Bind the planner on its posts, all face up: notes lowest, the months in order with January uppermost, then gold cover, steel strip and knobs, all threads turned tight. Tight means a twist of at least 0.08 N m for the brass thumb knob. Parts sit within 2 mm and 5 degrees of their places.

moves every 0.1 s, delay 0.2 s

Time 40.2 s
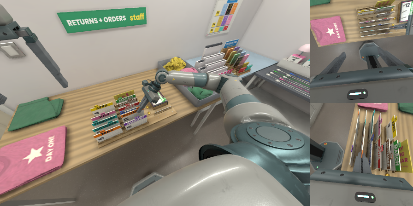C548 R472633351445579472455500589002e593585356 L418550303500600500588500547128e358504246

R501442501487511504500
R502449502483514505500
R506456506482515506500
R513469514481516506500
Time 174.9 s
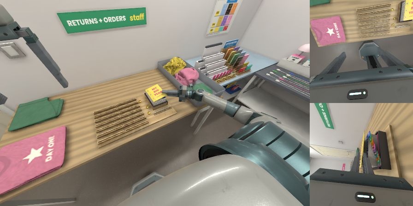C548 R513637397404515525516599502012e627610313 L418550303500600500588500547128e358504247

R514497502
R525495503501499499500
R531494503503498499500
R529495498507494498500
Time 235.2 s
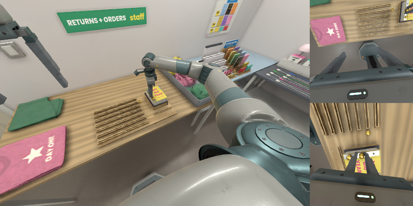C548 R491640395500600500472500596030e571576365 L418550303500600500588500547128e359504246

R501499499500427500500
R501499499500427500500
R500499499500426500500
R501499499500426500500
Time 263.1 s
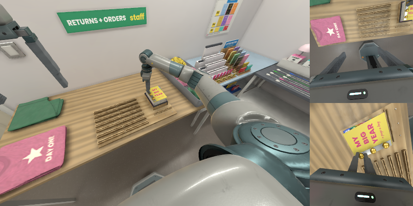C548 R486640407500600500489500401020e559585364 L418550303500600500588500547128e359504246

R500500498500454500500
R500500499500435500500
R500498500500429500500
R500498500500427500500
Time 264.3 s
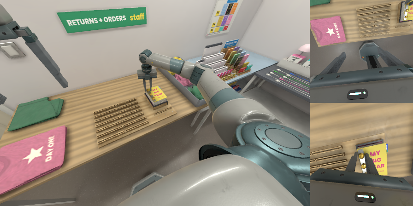C548 R486640407500600500598500522030e561578366 L418550303500600500588500547128e359504246

R500499498500426500500
R500499498500426501500
R500499498500427501500
R501498499500427501500
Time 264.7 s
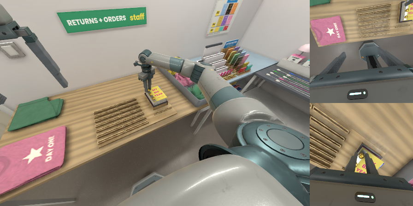C548 R486640407500600500551500586030e561575367 L418550303500600500588500547128e359504246

R501498499500427500500
R501499499500427500500
R500499499500426500500
R500499499500426500500
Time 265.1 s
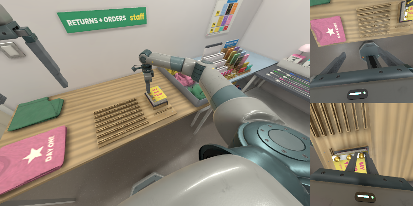C548 R486640406500600500473500596030e561573367 L418550303500600500588500547128e359504246

R500498499500426500500
R501498499500427500500
R501499499500427500500
R501499499500427500500
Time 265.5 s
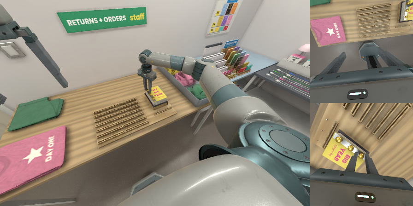C548 R486640407500600500411500546030e562571367 L418550303500600500588500547128e359504246

R500499499500426500500
R500499499500426500500
R500499499500434500486
R500499499500472500500
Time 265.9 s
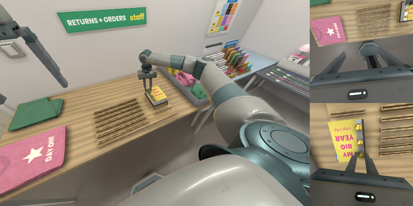C548 R486640407500600500406500467030e562570368 L418550303500600500588500547128e359504246

R500499499500516500500
R500499499500552500500
R500499499500568500500
R500499499500573500495
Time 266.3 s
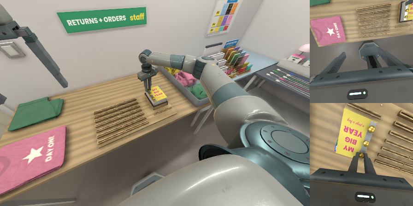C548 R486640407500600500417500444020e562569368 L418550303500600500588500547128e359504246

R500499499500574500500
R500499499500574500500
R501499499500574500500
R501499499500574500500
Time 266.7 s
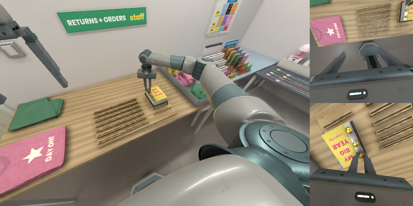C548 R486640407500600500402500520020e562571367 L418550303500600500588500547128e359504246

R501499498500574500500
R501499498500575500500
R501499498500575499500
R501499498500574499500
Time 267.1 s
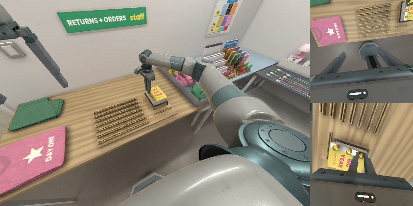C548 R486640407500600500448500585020e562572367 L418550303500600500588500547128e359504246

R501499498500574500500
R501499498500574500500
R501499498500574500500
R501499498499574500500
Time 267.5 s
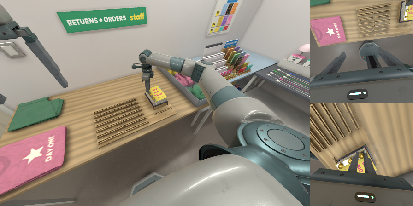C548 R486640407500600500527500596020e561574367 L418550302500600500588500547128e359504246

R501499498499574500500
R501499498499575500500
R501499498500575499500
R501499498500574499500
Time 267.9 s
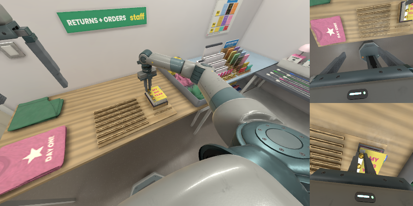C548 R486640407500600500589500546020e561577366 L418550302500600500588500547128e359504246

R500498498500574499500
R500498498500574500500
R500498498500574500500
R500498498500574500500
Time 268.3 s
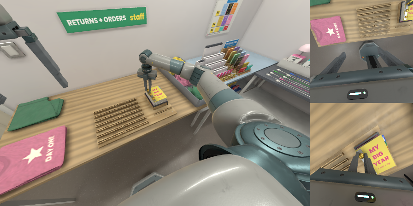C548 R486640407500600500594500466020e561580366 L418550302500600500588500547128e359504246

R500498498499574500500
R500498498499574500500
R500498498499571500500
R500498498500552500500
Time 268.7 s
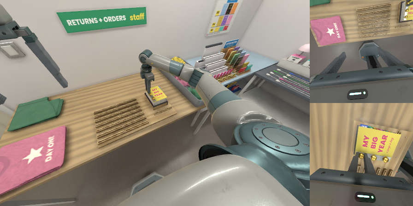C548 R486640407500600500539500408020e560583365 L418550302500600500588500547128e359504246

hold
hold
R500498498499503500500
hold
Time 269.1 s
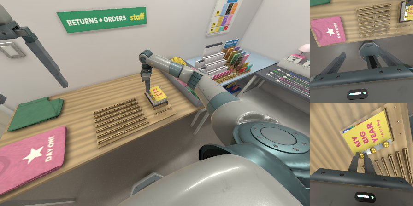C548 R486640407500600500485500401020e559585364 L418550302500600500588500547128e359504246

hold
hold
R500498498500477500510
R500498498500454500500
R500498498500435500500
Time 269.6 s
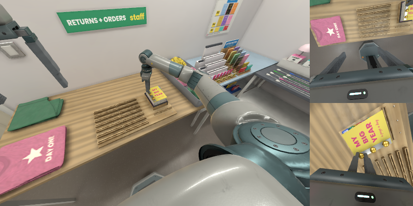C548 R486640407500600500484500401020e559585364 L418550302500600500588500547128e359504246

R501499499500429500500
R501499500500427500500
R501500499500426500500
R501499499500426501500
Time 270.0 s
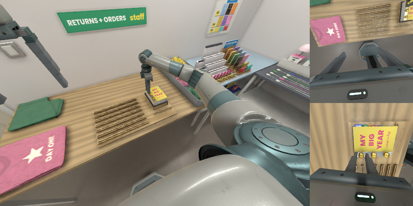C548 R486640406500600500540500409030e559583365 L418550303500600500588500547128e359504246

R501499499500426501500
R500499499500426501500
R500498499500426500500
R500498499500426500500
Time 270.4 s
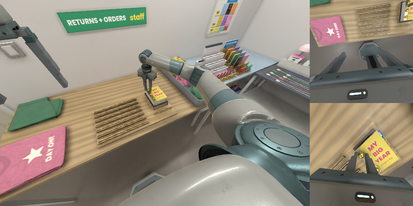C548 R486640406500600500594500467030e560580366 L418550303500600500588500547128e359504246

R500499499500426500500
R500499499500426501500
R500499499500426501500
R501499499500426501500
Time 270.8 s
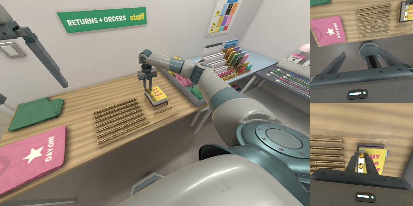C548 R486640406500600500588500547030e561577366 L418550303500600500588500547128e359504246

R501499499500426500500
R501499499500426500500
R500498499500426500500
R500498499500426500500
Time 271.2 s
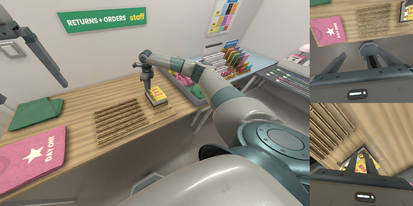C548 R486640406500600500526500597030e561575367 L418550303500600500588500547128e359504246

R500498499500426501500
R500499499500426501500
R501499499500426500500
R500499499500426500500
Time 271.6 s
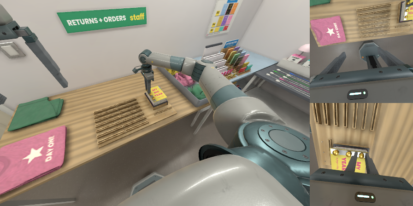C548 R486640407500600500447500585030e561572367 L418550303500600500588500547128e359504246

R500499499500426500500
R500499499500426500500
R500499499500426500500
R501498499500426500500
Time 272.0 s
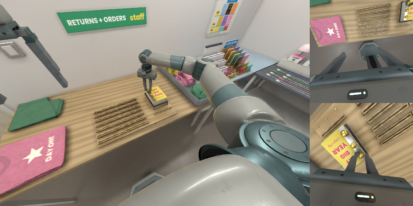C548 R486640407500600500402500519030e562571367 L418550303500600500588500547128e359504246

R501499498500433500486
R500498499500471500500
R500499499500515500500
R500499499500551500500
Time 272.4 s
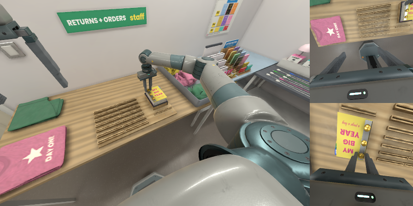C548 R486640407500600500418500442020e562569368 L418550303500600500588500547128e359504246

R500499499500568500495
R500499499500573500500
R500499499500574500500
R500499499500574500500
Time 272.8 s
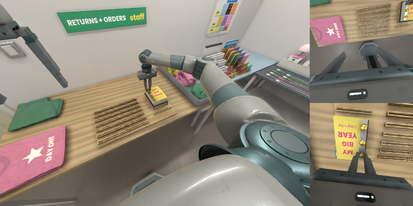C548 R486640407500600500405500470020e562570368 L418550303500600500588500547128e359504246

R500499499500574500500
R501499499500574500500
R501499499500574499500
R501499498500575499500
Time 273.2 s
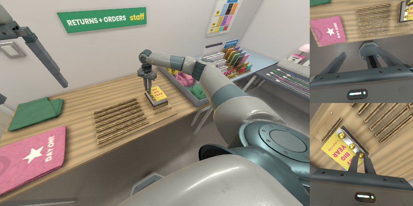C548 R486640407500600500413500549020e562572367 L418550303500600500588500547128e359504246

R501499498500575499500
R501499498500575500500
R501499498500574500500
R501499498500574500500
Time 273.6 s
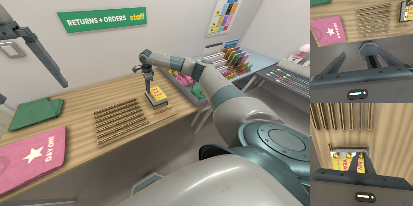C548 R486640407500600500477500597020e561573367 L418550303500600500588500547128e359504246

R501499498500574500500
R501499498500574500500
R501499498500574500500
R501499498499574499500
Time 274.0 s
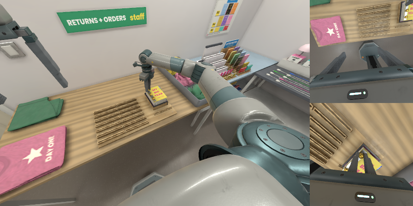C548 R486640407500600500556500583020e561576366 L418550302500600500588500547128e359504246

R500499498499574499500
R500499498499574499500
R500499498500574500500
R500499498500575500500
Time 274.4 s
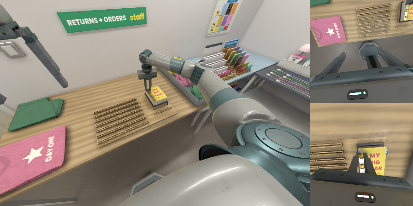C548 R486640407500600500599500516020e561578366 L418550302500600500588500547128e359504246

R500499498500575499500
R500499498500574499500
R500499498500574499500
R500498498500574500500
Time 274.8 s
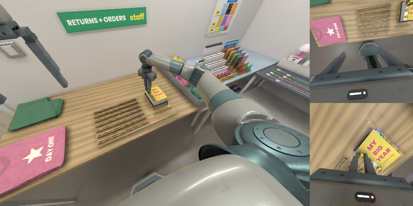C548 R486640407500600500579500438020e560581365 L418550302500600500588500547128e359504246

R500498498500571500500e495507498
R500498498500551500500
R500498498500529500500
hold
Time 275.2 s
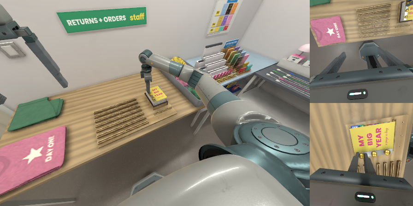C548 R486640407500600500509500400020e559584364 L418550302500600500588500547128e359504246

hold
hold
hold
R500498498500477500510
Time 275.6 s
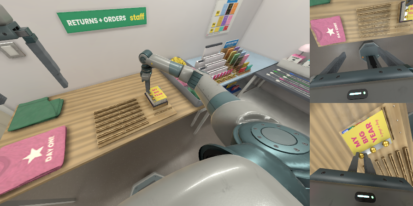C548 R486641407500600500484500401020e559585364 L418550302500600500588500547128e358504246

R500498498500454500500
R501499499500435500500
R501499500500428500500
R501500499499427500500
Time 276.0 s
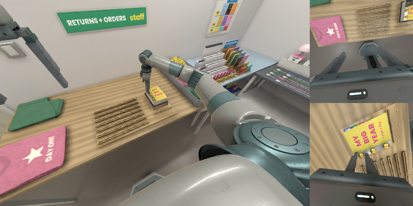C548 R486640406500600500502500400030e559584365 L418550302500600500588500547128e359504246

R500499499500426501500
R500498499500426501500
R500499499500425501500
R500498499500425500500
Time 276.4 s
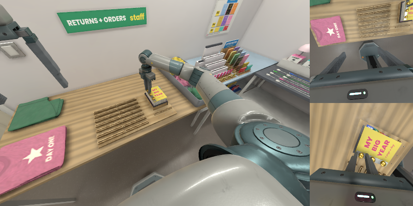C548 R486640406500600500573500432030e560581365 L418550303500600500588500547128e358504246

R500499499500425500500
R500499499500426500500
R501499499500426501500
R501498499500426501500
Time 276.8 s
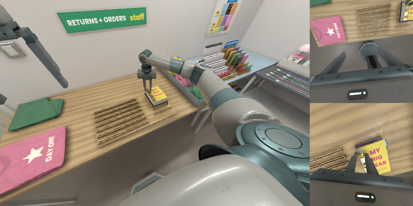C548 R486640406500600500600500508030e560578366 L418550303500600500588500547128e358504246

R501499499500425501500
R500499499500425500500
R500499499500425500500
R500498499500426500500
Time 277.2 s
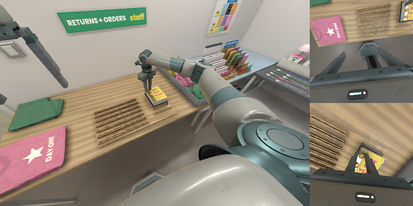C548 R486641406500600500553500585030e561575367 L418550303500600500588500547128e358504246

R500499499500426501500
R501499499500426501500
R501499499500425500500
R501499499500425500500
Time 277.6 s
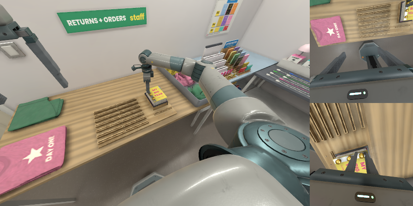C548 R486640406500600500474500597030e562573367 L418550303500600500588500547128e359504246

R500498499500425500500
R500498499500426500500
R500499499500426500500
R500499499500426500500
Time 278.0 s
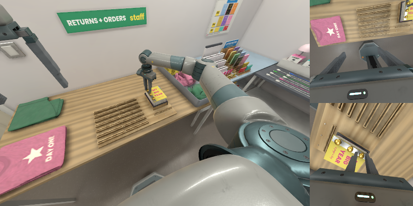C548 R486640407500600500416500555030e562571367 L418550303500600500588500547128e358504246

R500499499500433500486
R500499499500471500500
R500498499500515500500
R500498499500551500500
